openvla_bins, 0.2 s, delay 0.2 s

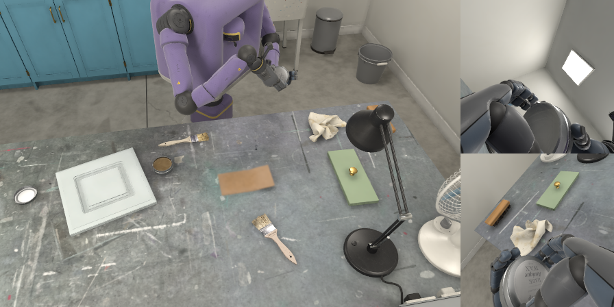R 195 -311 1520, 43 -17 89, 45 89 -5, 74, tips 17 -7 105, 26 83 107, 7 83 107. L 206 -319 1542, -39 20 -90, -92 -7 38, 83, tips 17 15 102, 26 -95 105, 7 -95 105. Camera 2010, -1 -69 -73

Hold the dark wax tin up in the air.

128 128 128 128 128 128 182 128 128 128 128 128 128 128 128 128 128 128 128 128 128 128 224 128 121 130 128 134 128 128 134 128
